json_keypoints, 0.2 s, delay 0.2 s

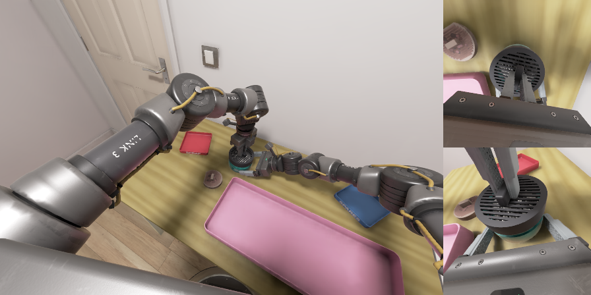R 616 -19 21, 24 83 -50, 96 -28 0, 105. L 624 11 86, 0 0 -100, 80 -60 0, 12. Base. Camera 126 14 657, 66 12 -74, 17 -98 0
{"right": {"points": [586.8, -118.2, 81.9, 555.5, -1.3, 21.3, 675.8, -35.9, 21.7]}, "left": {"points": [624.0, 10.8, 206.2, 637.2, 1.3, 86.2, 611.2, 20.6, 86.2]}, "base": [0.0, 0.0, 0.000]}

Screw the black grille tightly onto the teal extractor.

{"right": {"points": [587.8, -116.7, 81.4, 560.8, -1.1, 21.1, 671.9, -32.7, 21.4]}, "left": {"points": [623.3, 9.6, 200.8, 627.6, 0.6, 80.8, 619.4, 18.9, 80.8]}, "base": [0.1, 0.0, 0.001]}
